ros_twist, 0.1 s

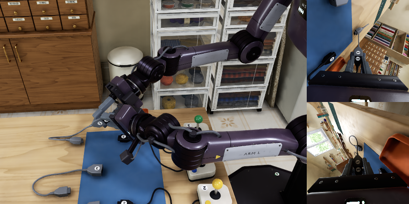R 679 26 61, 72 55 -41, -50 0 -87, 29. L 657 46 74, 66 -65 -37, 49 0 87, 21. Camera 582 693 648, -6 -78 -62, -100 8 0

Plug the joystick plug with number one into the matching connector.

right_twist: {linear: {x: 0.009, y: -0.001, z: -0.004}, angular: {x: 0.00, y: 0.00, z: 0.00}}
right_gripper: {position: 0.000}
left_twist: {linear: {x: -0.010, y: 0.002, z: 0.007}, angular: {x: 0.00, y: 0.00, z: 0.00}}
left_gripper: {position: 0.000}
